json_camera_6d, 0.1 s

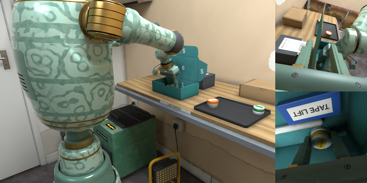R 208 -37 1197, 34 82 46, -59 -20 78, 39. L 168 -277 1216, 57 47 -68, -82 20 -54, 34. Base. Camera 396, -5 -95 -31
{"right": {"position": [0.208, -0.037, 1.197], "rotation": [-0.731, 0.541, -0.416, -0.591, -0.197, 0.782], "gripper": 0.039}, "left": {"position": [0.168, -0.277, 1.216], "rotation": [0.118, -0.858, -0.499, -0.817, 0.202, -0.541], "gripper": 0.034}, "base": [0.000, 0.000, 0.000]}

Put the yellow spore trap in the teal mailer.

{"right": {"position": [0.208, -0.036, 1.196], "rotation": [-0.732, 0.539, -0.418, -0.591, -0.196, 0.782], "gripper": 0.054}, "left": {"position": [0.168, -0.277, 1.216], "rotation": [0.118, -0.859, -0.499, -0.817, 0.202, -0.541], "gripper": 0.034}, "base": [0.000, 0.000, 0.000]}
